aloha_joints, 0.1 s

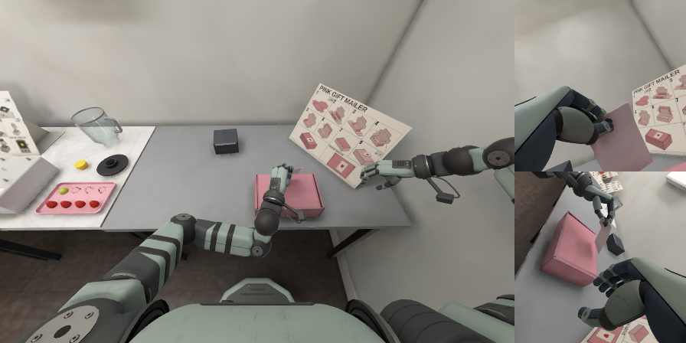R joints 113 83 77 96 67 -36 -129, 435 -371 991, 6 12 -99, 45 88 14, 35, tips 13 15 104, 18 63 105, 4 64 105, -10 64 102. L joints 50 6 80 106 -84 42 -149, 490 -116 991, 72 -51 -47, -61 -14 -78, 0, tips 13 -37 103, 17 -44 105, 2 -42 105, -10 -36 100. Torso joints 725. Base. Head 0 52. Camera 128 -4 1451, 61 0 -79, 0 -100 0
[0.876, 0.100, 1.393, 1.843, -1.458, 0.734, -2.605, 0.00, 0.013, -0.037, 0.103, 0.017, -0.044, 0.105, 0.002, -0.042, 0.105, -0.010, -0.036, 0.100, 1.969, 1.454, 1.350, 1.668, 1.161, -0.632, -2.260, 0.44, 0.013, 0.015, 0.104, 0.018, 0.063, 0.105, 0.004, 0.064, 0.105, -0.010, 0.064, 0.102, 0.725, 0.000, 0.000, 0.000, 0.000, 0.908]

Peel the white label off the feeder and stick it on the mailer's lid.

[0.878, 0.101, 1.390, 1.843, -1.456, 0.733, -2.601, 0.00, 0.014, -0.058, 0.092, 0.016, -0.028, 0.097, 0.004, -0.034, 0.100, -0.010, -0.037, 0.101, 1.969, 1.455, 1.350, 1.667, 1.162, -0.633, -2.262, 0.44, 0.013, 0.015, 0.104, 0.018, 0.063, 0.106, 0.004, 0.064, 0.105, -0.010, 0.064, 0.102, 0.725, 0.000, 0.000, 0.000, 0.000, 0.908]
